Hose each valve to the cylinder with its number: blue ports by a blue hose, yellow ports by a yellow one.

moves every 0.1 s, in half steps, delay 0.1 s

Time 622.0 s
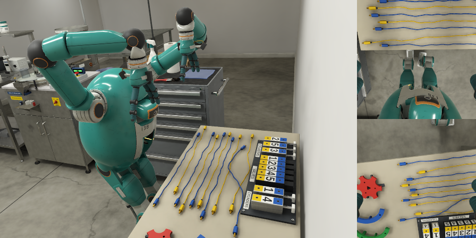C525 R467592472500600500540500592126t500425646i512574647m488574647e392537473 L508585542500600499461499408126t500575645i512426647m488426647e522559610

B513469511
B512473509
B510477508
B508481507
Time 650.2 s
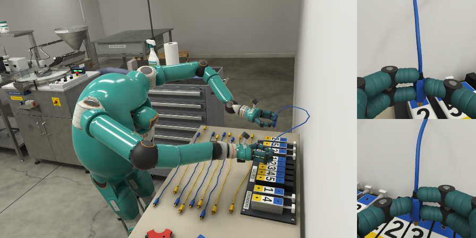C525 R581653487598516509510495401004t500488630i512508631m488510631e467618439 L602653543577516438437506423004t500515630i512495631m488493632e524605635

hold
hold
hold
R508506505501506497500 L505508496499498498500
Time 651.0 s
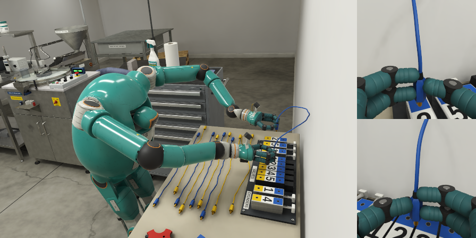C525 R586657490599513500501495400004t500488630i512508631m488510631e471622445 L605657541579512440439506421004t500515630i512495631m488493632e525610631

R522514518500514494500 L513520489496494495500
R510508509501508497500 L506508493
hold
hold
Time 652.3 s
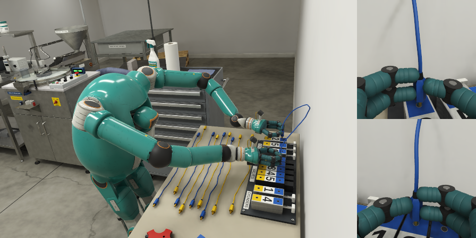C525 R593662493599508492492495400004t500488630i512508631m488510631e476631459 L610663537582507443442506418004t500515630i512495631m488493632e527619623

R502502499 L502502499
R506504500501500497500 L506504498
R506506500 L506506498
R504508500 L504508499
R504506499 L501508497
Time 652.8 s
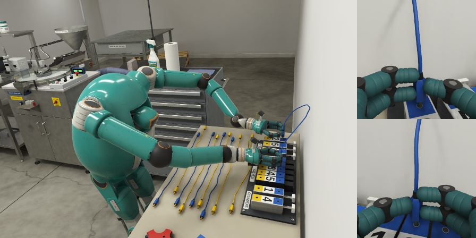C525 R594663493599507492492495400004t500488630i512508631m488510631e476632460 L611664537582507443442506418004t500515630i512495631m488493632e527620622

R502508499 L501508497
R500508500 L502508499
R500508500t500518487i500485490m500484490 L500508500
R500508500t500520486i500483489m500482489 L498508501
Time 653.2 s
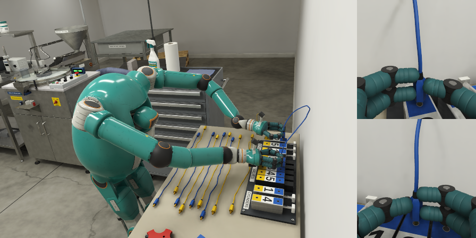C525 R594664492599506491492495400004t500488630i512508631m488510631e476633461 L611665537582507443442506418004t500515630i512495631m488493632e526621621

Rt500521483i500482487m500481487
Rt500522483i500481487m500480487 L500506500503500501500
hold
hold
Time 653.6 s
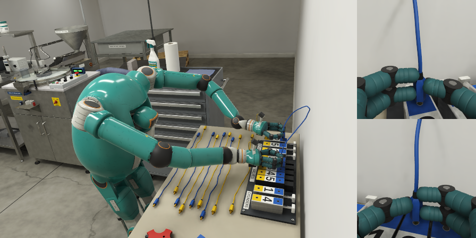C525 R594664492599506491492496400004t500488630i512508631m488510631e476633462 L611666537582507443443506418004t500515630i512495632m488493632e526622621

R501512502 L498512501
R500518500 L498516501
R498522501 L498520501
R501522502 L498524501501500502500
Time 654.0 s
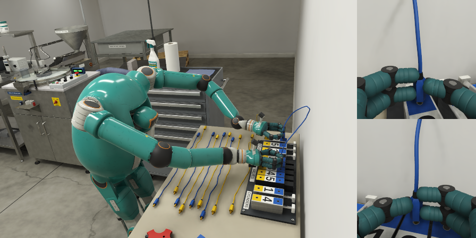C525 R594665492599506491492496400004t500488630i512508631m488510631e476634462 L611666537582507443443506418004t500515630i512495632m488493632e526622621

R500526500 L498526501
R500530500 L500530500
R500534500e500508506 L500534500
R500538500 L498538501t500476482i500520485m500522485
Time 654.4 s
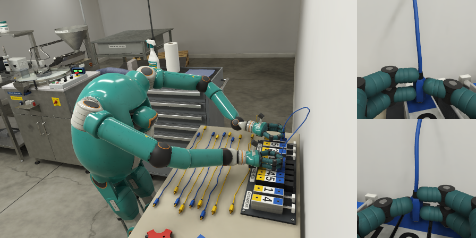C525 R594666492599505491491495400004t500488630i512508632m488510631e476635463 L611667537582506444443506418004t500515630i512494632m488493632e526624620

hold
hold
R498524501 L498522501
R498516501 L498516501
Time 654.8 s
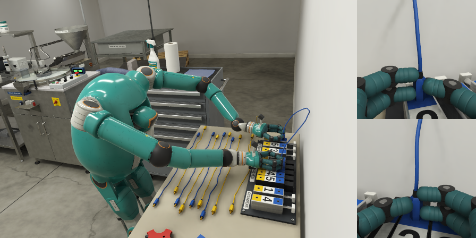C525 R594667492599505491491496400004t500488630i512509632m488510631e477635464 L611668537582506444443506418004t500515630i512494632m488493632e526625619

R499510503 L499510503e502490506
R499506503 L499504503
R498504501
hold
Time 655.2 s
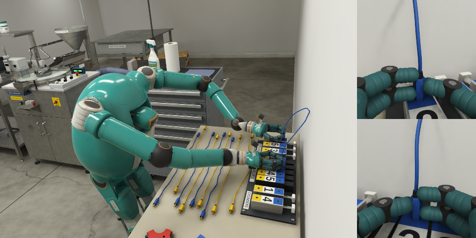C525 R594667492599506491491496400004t500488630i512508632m488510631e477634463 L611668537582507443443506418004t500515630i512494632m488493632e527623620

hold
Rt500520484i500483487m500482488 Lt500478484i500518487m500520487
Rt500510492i500493493m500492494 Lt500488491i500506493m500508493
Rt500497498i500506498m500504498 Lt500500498i500492497m500493497
Rt500492500i500511499m500509499 Lt500506500i500486498m500488498
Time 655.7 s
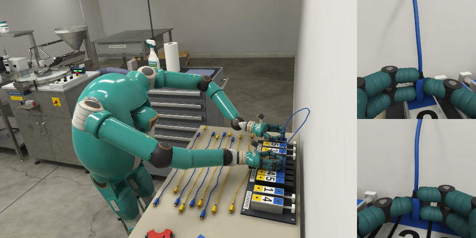C525 R594667492599506491492496400004t500488630i512508632m488510631e477634462 L611668537582507443443506418004t500515630i512495632m488493632e527622620

Rt500491500i500512500m500510500 L499504503t500507501i500485499m500487499
R500504500 Lt500507501i500490501
Rt500497500i500503500m500503500 Lt500502500i500496501m500496501
hold
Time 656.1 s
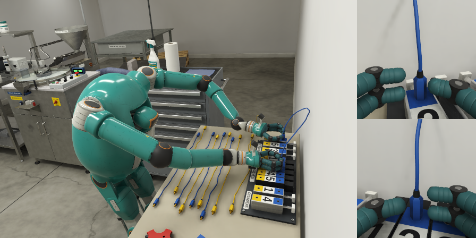C525 R594667492599506491492495400024t500479629i512520631m488520631e476634462 L611668537582507443443506418024t500522630i512480630m488480630e526622621

R490502502t500501500m500499500 L493504503i500501500m500501500
R472500504501500502500 L481502511t500499500i500501500
R451490499500500506500 L468492523503500503500
R431474494500496513500e473462423 L455480534508500510500
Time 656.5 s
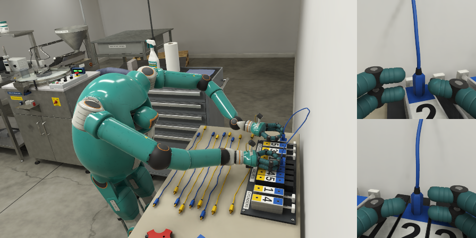C525 R590666493599507492492496400023t500480629i512520631m488519630e475634460 L608668538582508443443506418023t500521630i512480630m488480631e526622622

R419470473500486511500e455452397 L445470536514510514500
R417478439496472500500e424466383 L438470534518528515500
R418488418491462493500e399480384 L439476531525540514500
R418484413487456494500e388478395 L442474528528544513500
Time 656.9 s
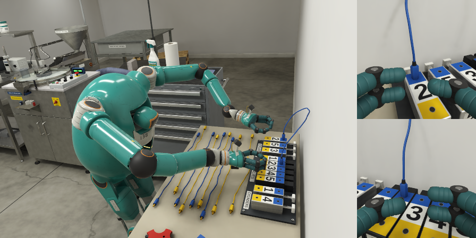C525 R573660484599510505506493400022t500480629i512520630m488519630e465626439 L596662546573522435432509427023t500520630i512481630m488480631e523609636

R417486416482458503500e387464410 L441478526532544511500
R413490417473460514500e393448425 L443484526537542512500
R414484419467464525500e403422440 L447484524538540511500
R413488422463470537500 L448492522539540513500
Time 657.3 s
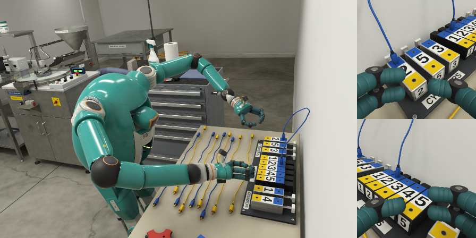C525 R557657469594515530532481407022t500480629i512520630m488519630e441618419 L584657551551542425414517451023t500520630i512481630m488480630e517596648

R416488429461472544500 L451494518539538513500
R420490436461472551500 L453500518543536512500
R423498441463474550500 L454504515544534509500
R428504446466474547500 L456508514545532511500
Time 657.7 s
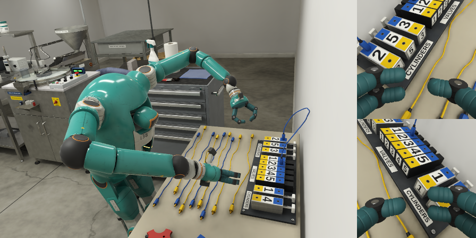C525 R538656454576552539559471425022t500480629i512520630m488519630e427595413 L573656556525567430403519483023t500520630i512481630m488480630e514588650

R434510456469474544500 L457514512545530511500
R442514464469474542500 L459516511548528510500
R448518475468476540500 L461518510550526507500
R456518485465478543500 L464518507549524505500
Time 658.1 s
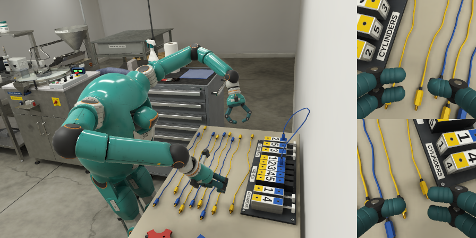C525 R522658444547581534580477445022t500480629i512520630m488519630e424587414 L563659560507588454402513511023t500520630i512481630m488480630e517583644

R462520491464482546500 L468520506548522503500
R471520498462486546500e568476528 L474518505546518502500
R479516501465492539500 L480516503537514501500
R489510504472494528500 L485512501525510499500
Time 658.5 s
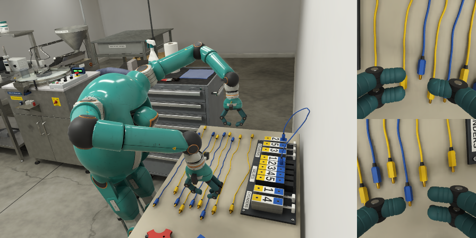C525 R513663441514598514592492461022t500480629i512520630m488519630e434582417 L557663563500599487405504530023t500520630i512481630m488480630e522579632

R493510503483498517500 L490508502515506499500
R497504503492500507500 L496502500506502500500
hold
L500502500
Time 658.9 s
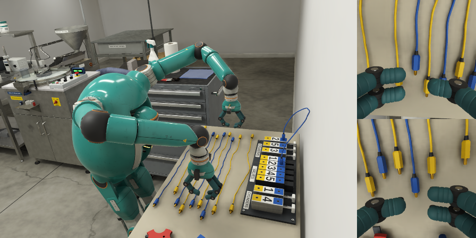C525 R511664441500600500593500464022t500480629i512520630m488519630e442580421 L555664564500600500406500535023t500520630i512481630m488480630e524578627

hold
hold
hold
R500502500
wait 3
L515518507
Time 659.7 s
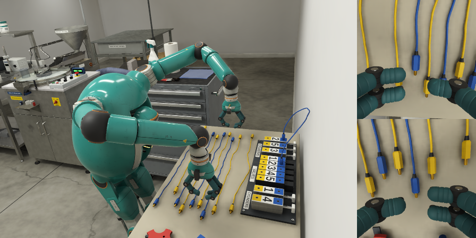C525 R511664441500600500593500464022t500480629i512520630m488519630e442581421 L555664564500600500406500535023t500520630i512481630m488480630e524578627

L530538512e508516488
R501502502 L537546514
L537544514
L536544516
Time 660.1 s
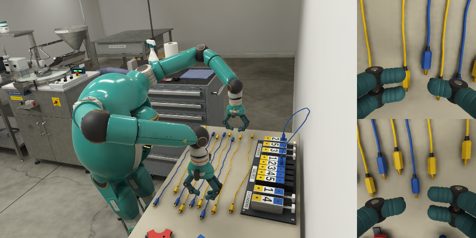C525 R511665441500600500593500464022t500480629i512520630m488519630e442581421 L561672566500600500406500535023t500520630i512481630m488480630e525581625

R498504501 L535542515500498500500
R495526498500498500500 L522536509
R492552496501496502500 L508530504
R492566496501496502500 L500520500501500497500
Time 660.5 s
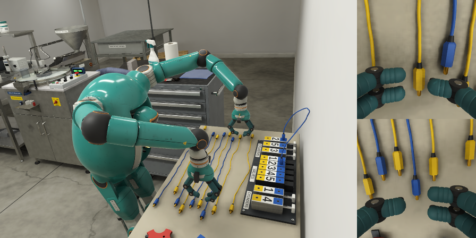C525 R510668441500600500594500465022t500480629i512520630m488519630e442582421 L566680569499600500406499534023t500520630i512481630m488480630e527588623

R494564496500496500500 L502512499
R495548498e509516501 L511504496500508500500
R497532499 L519500493500512500500
R500520500 L511488494500510500500
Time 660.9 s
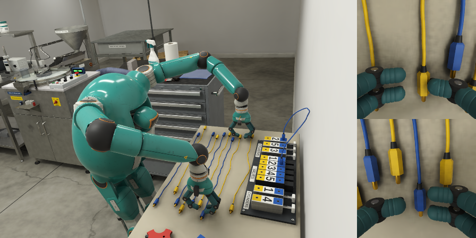C525 R509680440499600500594501467022t500480629i512520630m488519630e444587421 L568682568500600500407500538023t500520630i512481630m488480630e528590622

R498514501 L495478498
R489504504500506500500 L469482492504498499500
R480500510500514500500 L445494484509492496500e497474493
R476500511500518500500 L435500480511492496500e499472485
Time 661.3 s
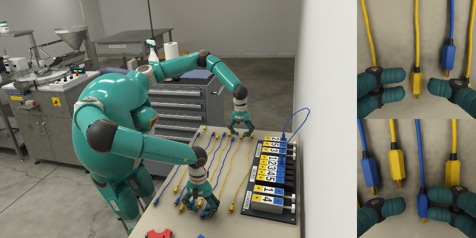C525 R507682441500600500593501464022t500480629i512520630m488519630e445588421 L565679567501600502408500539023t500520630i512481630m488480630e528588622

R478500508498518501500 L440504482509494496500
R493504503491512504500 L462516491506496500500
R510504498486504507500 L488522496
R512510498489500506500 L498526501
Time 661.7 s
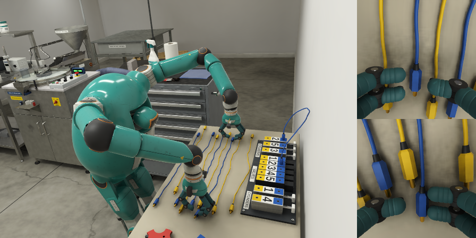C525 R504683442498600496589500455022t500480629i512520630m488519630e443587420 L555681564503600508406500535023t500520630i512481630m488480630e528584619

R506516498 L503524501
R499518496 L500520500
R497518499 L500518500
R498516501i500500501
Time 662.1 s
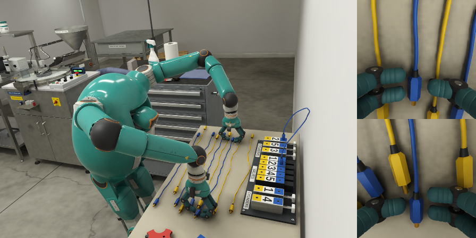C525 R505685441497600493589500455022t500480629i512519630m488519630e447588422 L555684564503600508406500535023t500520629i512481630m488480630e528587618

R500516500i500500502 L502516499
Ri500500502m500499500 Lt500501503
Rt500502500i500499501m500498499
Rt500504499i500498500m500496499 Lt500501504
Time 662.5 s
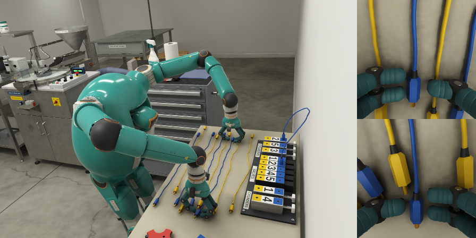C525 R505685441497600493589499454021t500480628i512519629m488519630e447589422 L554685564502600508406499535022t500520627i512481630m488480630e528587618

Rt500506499i500496500m500495499 Lt500503503i500503501m500504500
Rt500511496i500491498m500490496 Li500504501m500505500
Rt500517491i500486495m500486493
Rt500516491i500486495m500486493 Lt500502503i500504501m500505500
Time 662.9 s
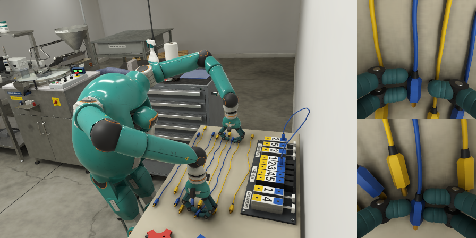C525 R506686441497600493589499454009t500487625i512514626m488513628e448589422 L555685564502600508406499535020t500521627i512484629m488483631e528588618

Rt500515492i500487496m500485494 Li500504501m500505500
Rm500485493 Li500504501m500505500
Rt500515491i500486495m500484493 Li500504501m500505500
Rt500516490m500484492 Li500504501m500505500
